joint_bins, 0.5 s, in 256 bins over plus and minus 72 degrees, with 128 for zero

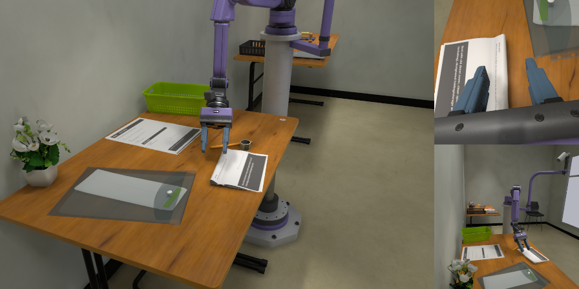R joints -55 29 78 98 142 43 3, 452 391 69, 34 63 -70, 88 -48 0, 51. Camera 775 1186 526, -34 -82 -46, -92 39 0

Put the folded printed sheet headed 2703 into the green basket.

132 118 144 119 147 134 123 139
